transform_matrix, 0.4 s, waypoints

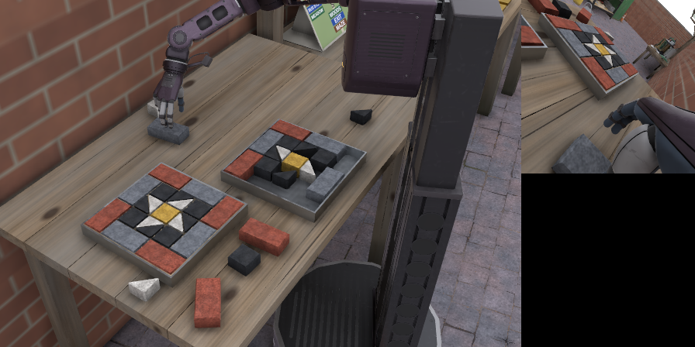R 552 -112 75, -1 1 -100, 20 98 1, 64, tips 13 1 105, 20 77 105, 5 77 105, -8 34 55, -17 33 50. Base. Camera 133 1152 1002, 11 -75 -65, -99 -15 0
matrix: -0.980 0.201 -0.005 0.552 0.201 0.980 0.007 -0.112 0.007 0.006 -1.000 0.075; gripper: 0.064; thumb: 0.013 0.001 0.105; index: 0.020 0.077 0.105; middle: 0.005 0.077 0.105; ring: -0.008 0.034 0.055; little: -0.017 0.033 0.050
base: 0.000 0.000 0.000

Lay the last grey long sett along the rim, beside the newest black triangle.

matrix: -0.950 0.311 -0.003 0.578 0.311 0.950 -0.002 -0.121 0.002 -0.003 -1.000 0.053; thumb: 0.013 0.000 0.105; middle: 0.005 0.078 0.105
